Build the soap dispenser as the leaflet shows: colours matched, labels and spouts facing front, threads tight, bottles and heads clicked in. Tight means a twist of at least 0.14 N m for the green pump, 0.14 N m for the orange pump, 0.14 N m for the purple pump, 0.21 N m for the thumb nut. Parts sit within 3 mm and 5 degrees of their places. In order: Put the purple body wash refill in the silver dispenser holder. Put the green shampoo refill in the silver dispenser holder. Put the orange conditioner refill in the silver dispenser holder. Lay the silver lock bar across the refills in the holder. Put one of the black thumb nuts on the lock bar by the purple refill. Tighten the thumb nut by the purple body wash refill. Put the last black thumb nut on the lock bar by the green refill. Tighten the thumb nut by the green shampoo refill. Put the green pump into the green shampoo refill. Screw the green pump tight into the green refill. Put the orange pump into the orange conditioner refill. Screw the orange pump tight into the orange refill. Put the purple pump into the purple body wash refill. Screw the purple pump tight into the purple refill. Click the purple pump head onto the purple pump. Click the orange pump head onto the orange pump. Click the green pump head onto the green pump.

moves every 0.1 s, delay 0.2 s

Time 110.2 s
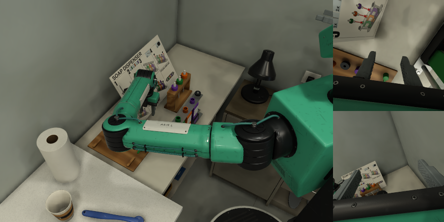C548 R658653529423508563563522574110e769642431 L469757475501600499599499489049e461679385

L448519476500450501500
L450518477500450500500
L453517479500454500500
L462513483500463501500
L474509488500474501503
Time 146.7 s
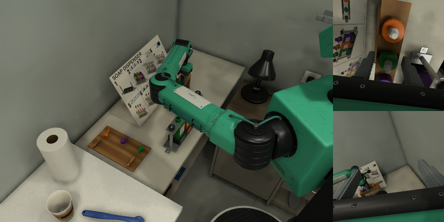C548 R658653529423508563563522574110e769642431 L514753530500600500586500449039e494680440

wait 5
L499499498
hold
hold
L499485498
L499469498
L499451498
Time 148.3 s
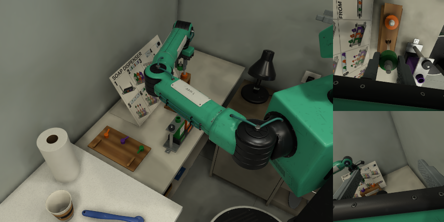C548 R658653529423508563563522574110e769643431 L514722529500600501586500450033e489665438

L495479445499477499500
L495493437499474499500
L496502434499472499500
L497504434499471499500e470501452
L497504434499471499500
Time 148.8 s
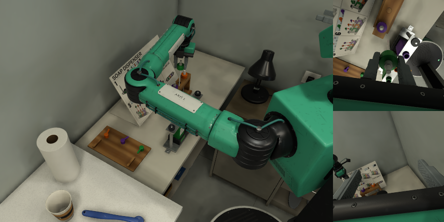C548 R658653529423508563563522574110e769643431 L512711503500600500599501487033e473661418

L497503434499472500500
L497503435499472500500
L496503439499474499500
L497503451499479499500
L498503466499485499500
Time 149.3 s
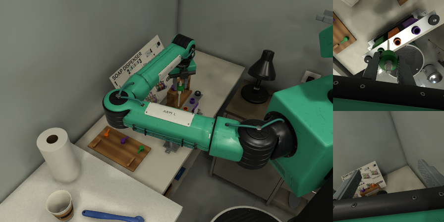C548 R658653529423508563563522574110e769643431 L511713471499600500593501536033e461662392

L500502482
L500500494500497500500
hold
L500499499500500500500
L500501498
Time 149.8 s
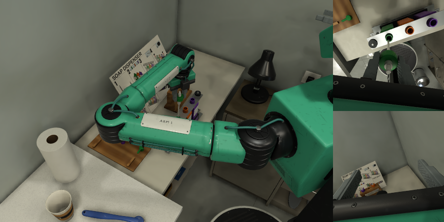C548 R658653529423508563563522574110e769642431 L510713462500600500587501549033e459662384

L500507499
L500514500
L500521500
L500527499e500508500
L500535499e501509502
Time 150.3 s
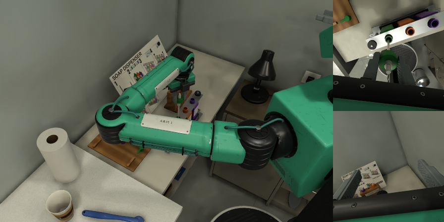C548 R658653529423508563563522574110e769642431 L510719462500600499587501548033e459665384

L500542499
L500544499
L500540499
L499528498
L499517498
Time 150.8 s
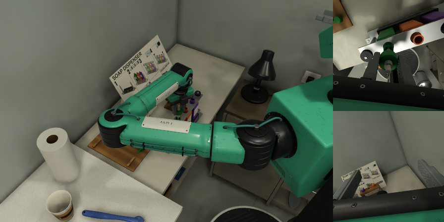C548 R658653529423508563563522574110e769642431 L510740462500600499587501548033e460672385

L500509499
L501508499
L500507499
L500507499
hold
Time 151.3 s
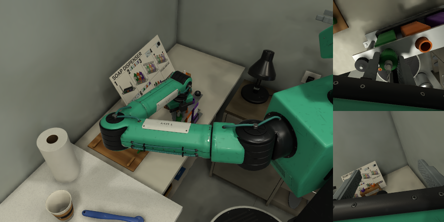C548 R658653529423508563563522574110e769643431 L510746462500600500587501549033e460675385

L500502498
hold
hold
L500502498500523500500
L500502498500546500500e500496502
L500502498500556500500
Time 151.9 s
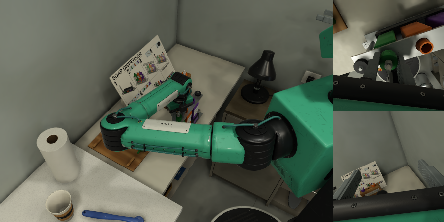C548 R658653529423508563563522574110e769643431 L510747462500600500592500539033e460675385

L500502498500557500500
L500502498500558500500
L500502498500558500500e500494503
L499502498500558501500
L499502498500557501500
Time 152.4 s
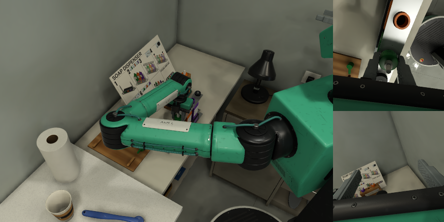C548 R658653529423508563563522574110e769642431 L510747462500600500581500442033e460672386

L499502498500557501500
L499502498500558501500
L499502498500558501500e500495503
L499502498500555500500
L499502498500542500500
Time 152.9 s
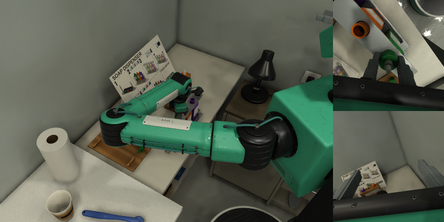C548 R658653529423508563563522574110e769642431 L510747462500600499492499400033e460670387

L499502498500528500500
L499502498500521500500
L499502498500520500500
L499502498500520500500
L499502498500522501500e500497502
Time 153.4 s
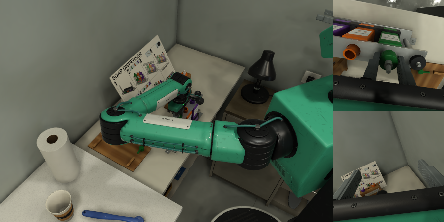C548 R658653529423508563563522574110e769642431 L510747462500600499442499419033e460669387

L500502498500534501500
L500502498500548500500
L499502498500556500500e500495502
L499502498500558500500
L499502498500558500500
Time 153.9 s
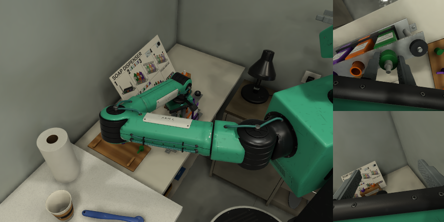C548 R658653529423508563563522574110e769642431 L510747462500600500404500474033e460667388

L500502498500554501500
L500502498500535501500
L500502498500514500500
hold
hold
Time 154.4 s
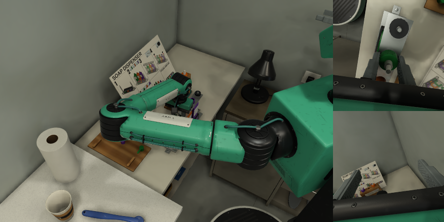C548 R658653529423508563563522574110e769642431 L510748462500600500410500544033e460666388

L500499499
hold
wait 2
L500500499500476500510
L500501499500452500500
L500501498500440500500
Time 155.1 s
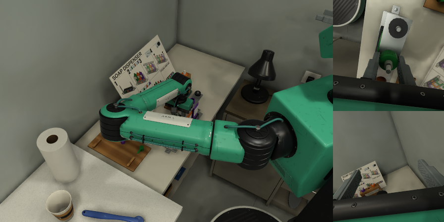C548 R658653529423508563563522574110e769642431 L510748462500600499406500533039e460667388

L499500498500440500500e500504499
L499500499500439500500
L500499499501439500500
L500499499501439500500e500503499
L500499499500440500500
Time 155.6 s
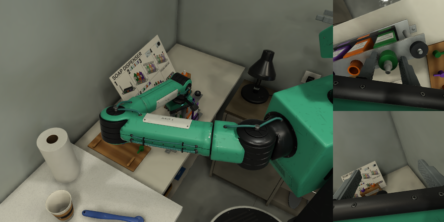C548 R658653529423508563563522574110e769642431 L510748462499600499427499432043e460670387

L500499499500440499500
L500500499500440500500
L500500498500439500500e500505499
L500499499501439500500
L500499499501439500500
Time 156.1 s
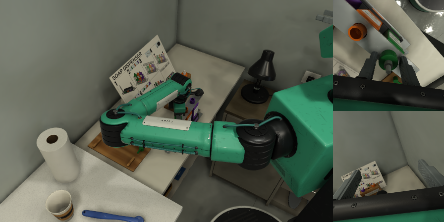C548 R658653529423508563563522574110e769642431 L510748462499600499526499404043e460672387

L500499499500440500500e500502500
L500499499500440500500
L500499499500439500500
L500499499500439500500
L500499499500440500500e500504499
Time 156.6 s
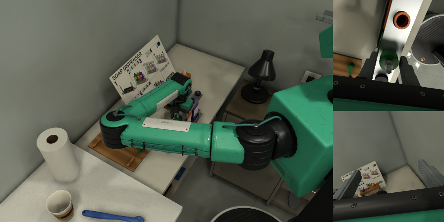C548 R658653529423508563563522574110e769642431 L510748462500600499598500479043e460674386

L500499499501440500500
L500499499501440500500
L500499498500440500500e501505500
L500499498500439500500
L500499499500439500500
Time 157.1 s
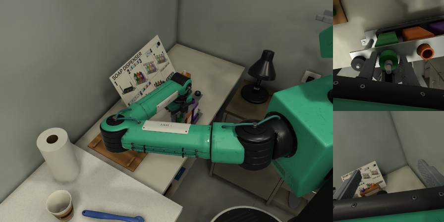C548 R658653529423508563563522574110e769642431 L510748462500600499564501577043e460677385

L500500499500439500500e501505501
L500499499500440500500
L500499499500447500460
L500500499500488500460
L500500499500532500467e500497502
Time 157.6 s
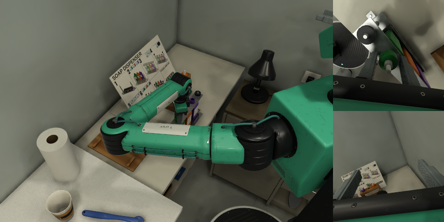C548 R658653529423508563563522574110e769643431 L510747462500600499465501594033e461679384

L500500499500556500500
L500500499500561500500
L500500499500561500500e499493502
L500500498500560500500
L500500498500560500500
